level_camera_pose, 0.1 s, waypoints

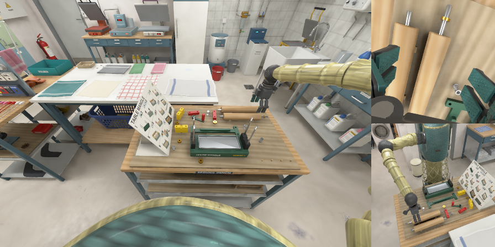R 483 556 713, 0 100 0, -2 0 -100, 104. Base. Camera 684, 0 71 70, 100 0 0
R621639428500600500498500400104 B500500500

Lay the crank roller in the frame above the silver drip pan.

R621641429500600500498500400104
